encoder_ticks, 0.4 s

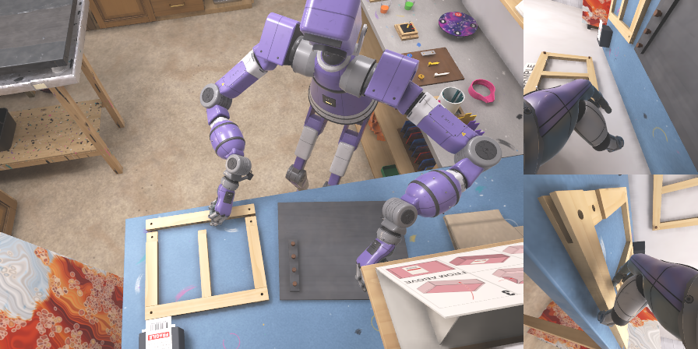R joints 65 40 -65 101 1 -62 15, 582 -186 17, 44 -54 -72, 77 63 0, 31, tips 15 15 124, 15 78 125, 6 44 74, -10 40 66. L joints 73 78 -56 111 37 -45 -4, 560 400 167, 45 55 -71, -77 63 0, 32, tips 15 -15 124, 15 -79 125, 6 -43 74, -10 -41 66. Torso joints 445. Base. Camera 914 285 1230, -41 -29 -87, -52 86 -4
2783,2507,1304,3202,2057,1348,2219,31,15,15,124,15,78,125,6,44,74,-10,40,66,2874,2931,1407,3311,2471,1541,1998,32,15,-15,124,15,-79,125,6,-43,74,-10,-41,66,445,0,0,2048

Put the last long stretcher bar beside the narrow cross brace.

2783,2507,1304,3203,2057,1346,2219,24,15,20,124,15,73,125,6,43,73,-10,40,66,2874,2931,1406,3311,2471,1542,1998,32,15,-14,124,15,-79,125,6,-43,74,-10,-41,67,445,0,0,2048
